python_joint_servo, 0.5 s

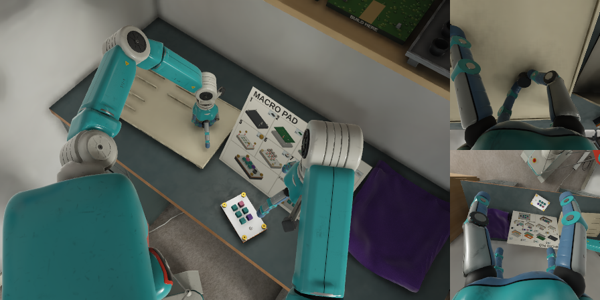R joints 122 17 -60 52 109 -115 -21, 419 35 559, 0 0 -100, -1 100 0, 126, tips 0 -73 123, 72 0 123, 0 72 123, -72 0 123. L joints 54 84 -96 86 -83 45 3, 364 563 42, -1 1 -100, 99 -14 -1, 18, tips 0 15 124, 96 0 108, 0 -17 124, -96 0 109. Torso joints 476. Base. Camera 194 -184 1245, 15 46 -88, 97 -25 4
right.servo_j([2.122, 0.298, -1.049, 0.912, 1.900, -2.002, -0.365])
right.gripper.move(0.126)
right.move_thumb(0.000, -0.073, 0.123)
right.move_index(0.072, 0.000, 0.123)
right.move_middle(0.000, 0.072, 0.123)
right.move_ring(-0.072, 0.000, 0.123)
left.servo_j([0.939, 1.465, -1.671, 1.505, -1.454, 0.782, 0.052])
left.gripper.move(0.018)
left.move_thumb(0.000, 0.015, 0.124)
left.move_index(0.096, 0.000, 0.108)
left.move_middle(0.000, -0.017, 0.124)
left.move_ring(-0.096, 0.000, 0.109)
torso.move(0.476)
base.move(0.000, 0.000, 0.000)

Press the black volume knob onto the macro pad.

left.servo_j([0.953, 1.486, -1.666, 1.527, -1.454, 0.800, 0.055])
left.gripper.move(0.001)
left.move_thumb(0.000, 0.003, 0.117)
left.move_index(0.087, 0.000, 0.116)
left.move_middle(0.000, 0.000, 0.114)
left.move_ring(-0.087, 0.000, 0.116)
